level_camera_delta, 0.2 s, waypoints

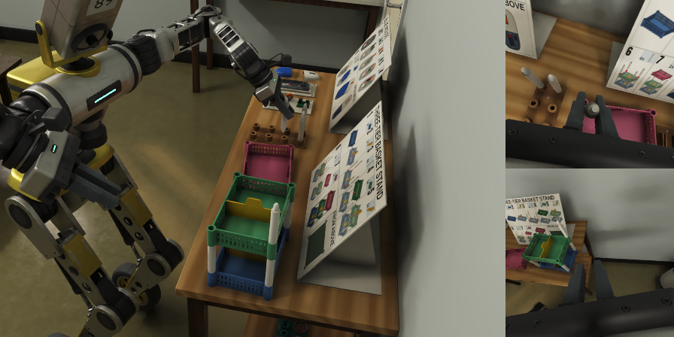R -193 513 599, 76 64 8, 10 0 -100, 15. L 138 760 1274, 64 77 -9, -14 1 -99, 16. Base. Camera 920, 3 60 80, 100 -4 0

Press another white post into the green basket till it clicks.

R500500501 L500463407500515500484 B500500500
